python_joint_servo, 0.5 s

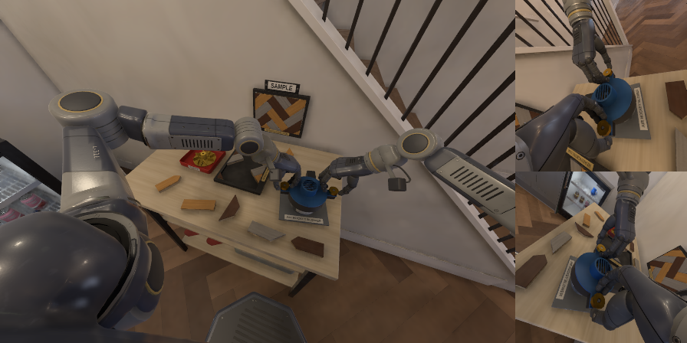R joints 40 89 -87 83 114 -66 -46, 501 -86 114, 0 0 -100, 10 100 0, 32, tips 15 23 124, 24 70 125, 6 70 125, -10 41 65, -22 39 59. L joints 44 102 -97 106 90 -44 16, 467 65 113, -1 1 -100, -65 76 1, 31, tips 15 -24 125, 24 -70 126, 6 -70 125, -10 -41 66, -22 -40 58. Torso joints 494. Base. Head 20 47. Camera 108 27 555, 64 23 -73, 34 -94 0
right.servo_j([0.701, 1.548, -1.517, 1.452, 1.991, -1.146, -0.811])
right.gripper.move(0.032)
right.move_thumb(0.015, 0.023, 0.124)
right.move_index(0.024, 0.070, 0.125)
right.move_middle(0.006, 0.070, 0.125)
right.move_ring(-0.010, 0.041, 0.065)
right.move_little(-0.022, 0.039, 0.059)
left.servo_j([0.766, 1.776, -1.698, 1.855, 1.570, -0.771, 0.273])
left.gripper.move(0.031)
left.move_thumb(0.015, -0.024, 0.125)
left.move_index(0.024, -0.070, 0.126)
left.move_middle(0.006, -0.070, 0.125)
left.move_ring(-0.010, -0.041, 0.066)
left.move_little(-0.022, -0.040, 0.058)
torso.move(0.494)
base.move(0.000, 0.000, 0.000)
head.move(0.352, 0.821)

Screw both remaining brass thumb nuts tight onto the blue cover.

right.servo_j([0.390, 1.523, -1.456, 0.989, 2.108, -1.719, -1.656])
right.gripper.move(0.030)
right.move_thumb(0.015, 0.025, 0.124)
right.move_index(0.024, 0.068, 0.125)
right.move_middle(0.006, 0.068, 0.125)
right.move_little(-0.021, 0.039, 0.060)
left.servo_j([0.536, 1.666, -1.609, 1.952, 1.011, -1.405, 1.466])
left.gripper.move(0.028)
left.move_thumb(0.015, -0.026, 0.124)
left.move_index(0.024, -0.067, 0.126)
left.move_middle(0.006, -0.068, 0.125)
left.move_little(-0.021, -0.039, 0.059)
torso.move(0.496)
head.move(0.350, 0.821)
